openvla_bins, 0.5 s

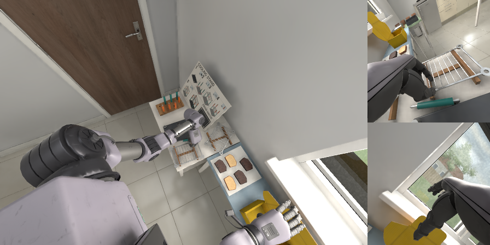R 339 330 500, 65 18 74, 66 -62 -43, 96, tips 15 -12 123, 26 105 124, 5 106 125, -16 106 122, -40 102 103. L 45 138 921, -17 45 87, -45 -83 34, 7, tips 15 -31 124, 22 -62 126, 5 -44 74, -11 -40 66, -27 -38 59. Base. Head 55 65. Camera 1722, 0 -43 -90

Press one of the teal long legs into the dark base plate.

128 128 128 128 128 128 255 128 128 128 128 128 128 128 128 128 128 128 128 128 128 128 128 128 128 128 128 128 17 128 128 128 128 128 128 128 128 128 128 128 128 128 128 128 165 130 128 128 128
